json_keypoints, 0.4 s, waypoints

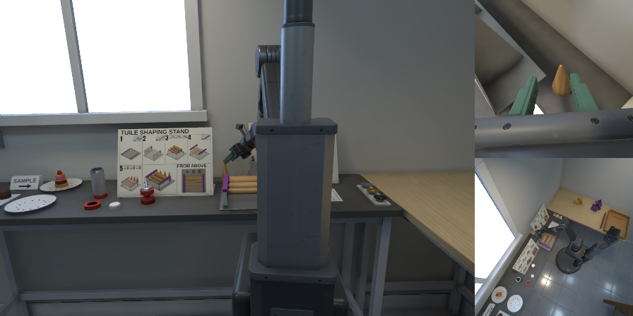R 647 245 130, 37 67 -64, 87 -49 -1, 43. Base. Camera -689 34 496, 96 12 -26, 12 -99 -2
{"arm": {"points": [602.5, 164.7, 207.8, 620.1, 260.2, 130.5, 674.7, 229.2, 130.2]}, "base": [0.0, 0.0, 0.000]}

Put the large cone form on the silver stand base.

{"arm": {"points": [613.3, 179.3, 207.4, 640.4, 273.5, 131.5, 692.1, 237.9, 131.7]}, "base": [0.1, -0.2, 0.000]}
